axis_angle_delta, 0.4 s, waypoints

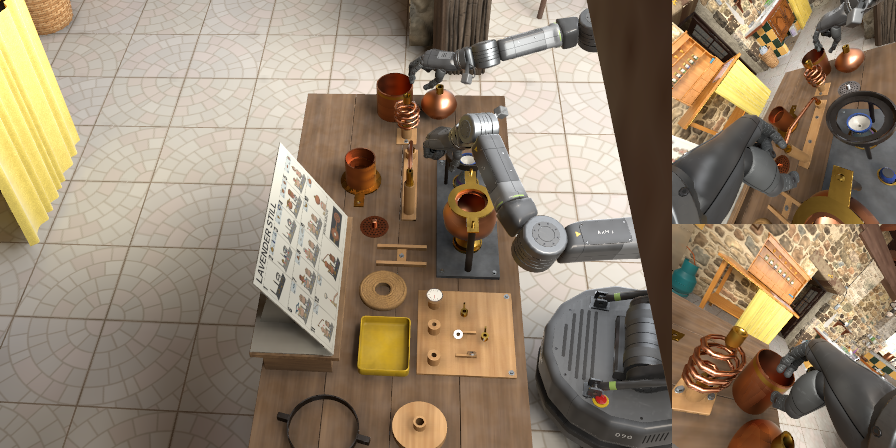R 742 -359 135, 45 -4 -89, 89 -7 45, 29, tips 15 25 124, 23 69 125, 6 69 126, -10 40 66, -21 39 60. L 604 45 227, 3 -2 -100, -83 56 -4, 24, tips 15 -19 125, 15 -74 126, 6 -43 74, -10 -40 66, -22 -39 59. Base. Camera 411 1479 1636, 21 -63 -75, -96 -26 -5

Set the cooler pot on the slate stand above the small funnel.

right position: 1.2 -0.5 -0.6; rotation: 0.29 -0.91 -0.30 0.3; gripper: 2.9; thumb: 0.0 -0.1 0.0; index: 0.1 0.0 0.0; middle: 0.0 0.0 0.0; ring: 0.0 0.0 0.0; little: 0.0 0.0 0.0
left position: 0.0 0.0 0.2; rotation: -0.81 -0.57 -0.10 0.1; thumb: 0.0 0.0 0.0; index: 0.0 0.1 0.0; middle: 0.0 0.0 0.0; ring: 0.0 0.0 0.0; little: 0.0 0.0 0.0
base: 0.0 0.0 0.0
